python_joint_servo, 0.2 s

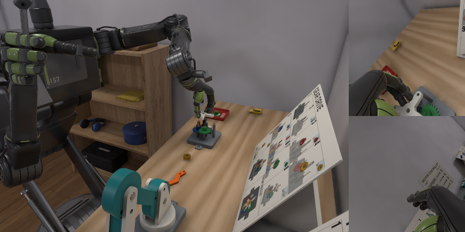R joints 40 10 -6 132 -17 -79 92, 538 -247 428, 95 32 -2, 32 -92 23, 96, tips 15 -12 123, 21 106 124, 4 106 125, -13 107 122, -28 104 102. L joints 104 35 -113 98 74 -101 137, 511 250 128, 2 -1 -100, -23 -97 0, 29, tips 14 -24 124, 24 -69 125, 6 -68 126, -10 -43 56, -22 -42 51. Torso joints 382. Base. Camera 878 -458 491, -52 74 -43, 82 57 -1
right.servo_j([0.701, 0.178, -0.103, 2.309, -0.293, -1.372, 1.604])
right.gripper.move(0.096)
right.move_thumb(0.015, -0.012, 0.123)
right.move_index(0.021, 0.106, 0.124)
right.move_middle(0.004, 0.106, 0.125)
right.move_ring(-0.013, 0.107, 0.122)
right.move_little(-0.028, 0.104, 0.102)
left.servo_j([1.823, 0.609, -1.969, 1.707, 1.291, -1.760, 2.396])
left.gripper.move(0.029)
left.move_thumb(0.014, -0.024, 0.124)
left.move_index(0.024, -0.069, 0.125)
left.move_middle(0.006, -0.068, 0.126)
left.move_ring(-0.010, -0.043, 0.056)
left.move_little(-0.022, -0.042, 0.051)
torso.move(0.382)
base.move(0.000, 0.000, 0.000)

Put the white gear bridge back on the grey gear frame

right.servo_j([0.705, 0.177, -0.103, 2.307, -0.293, -1.374, 1.604])
left.servo_j([1.817, 0.666, -1.993, 1.727, 1.257, -1.730, 2.373])
left.gripper.move(0.015)
left.move_thumb(0.016, -0.034, 0.122)
left.move_index(0.023, -0.064, 0.125)
left.move_middle(0.006, -0.063, 0.123)
torso.move(0.380)
